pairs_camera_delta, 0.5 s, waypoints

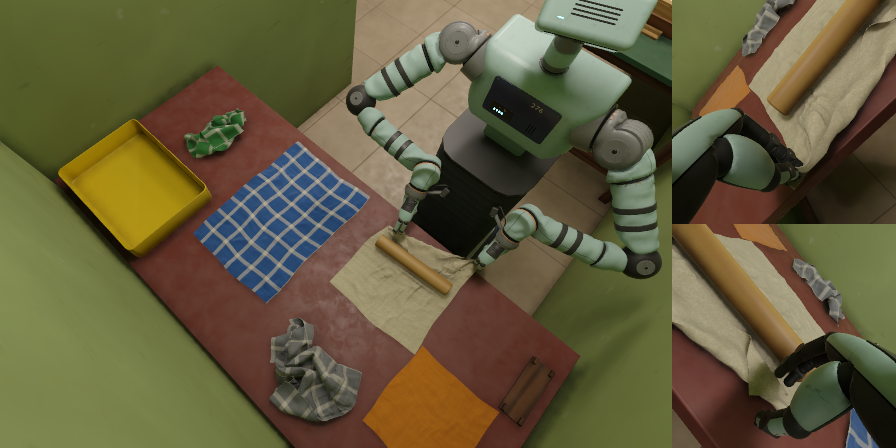R 212 4 1248, -5 46 89, -54 74 -41, 36, tips 12 15 104, 18 63 105, 3 64 105. L 429 118 1192, -2 40 91, 68 -66 31, 0, tips 12 -37 104, 18 -40 105, 3 -36 105. Base. Camera 1178, 1 -40 -91

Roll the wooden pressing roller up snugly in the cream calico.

R: position x=+5 y=+19 z=+6 rotation rx=+0.9 ry=+3.0 rz=+6.4 grip=-1 thumb thumb_x=+0 thumb_y=+0 thumb_z=+0 index index_x=+0 index_y=+0 index_z=+0 middle middle_x=+0 middle_y=+0 middle_z=+0 | L: position x=+0 y=+1 z=+0 rotation rx=+0.1 ry=+0.4 rz=+0.5 thumb thumb_x=+6 thumb_y=-33 thumb_z=-21 index index_x=-4 index_y=+23 index_z=-14 middle middle_x=+2 middle_y=+11 middle_z=-7 | base forward=+0 left=+0 turn_left=+0.0
